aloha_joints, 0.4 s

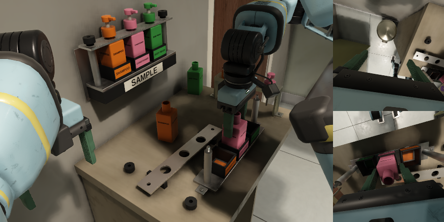R joints 136 29 -98 123 -80 83 -87, 391 -80 891, 0 0 -100, 1 100 0, 59. L joints 140 56 -92 99 102 -101 44, 518 322 978, 0 0 -100, 0 -100 0, 110. Torso joints 329. Base. Camera 162 465 1309, 54 -65 -54, -79 -61 -6
[2.436, 0.969, -1.606, 1.721, 1.774, -1.756, 0.768, 1.00, 2.382, 0.502, -1.705, 2.141, -1.393, 1.444, -1.519, 0.54, 0.329, 0.000, 0.000, 0.000]

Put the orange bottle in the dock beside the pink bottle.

[2.436, 0.970, -1.606, 1.722, 1.774, -1.756, 0.768, 1.00, 2.400, 0.504, -1.684, 2.136, -1.364, 1.463, -1.525, 0.54, 0.329, 0.000, 0.000, 0.000]
